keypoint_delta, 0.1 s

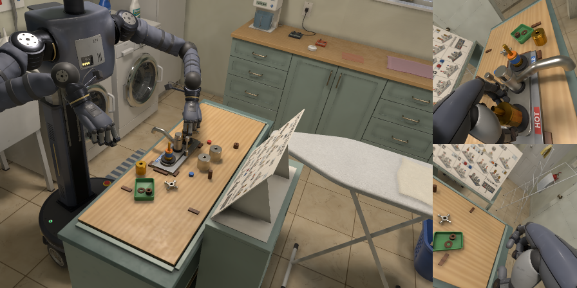R -262 651 849, 0 100 0, 88 0 -48, 21, tips 16 22 107, 17 71 108, 6 44 74, -10 40 66, -22 38 59. L -23 840 1232, 0 100 1, -10 -1 99, 44, tips 15 -17 124, 24 -76 125, 6 -76 125, -10 -41 60, -22 -41 54. Base. Camera 1774, 7 58 81, 99 -12 0

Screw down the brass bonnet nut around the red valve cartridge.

R500500500504499498497499503i500500500m500500500r500500500l501500499 L500499500477500487524499512t500500500i500500500m500501500r500500502l500501504 B500500500
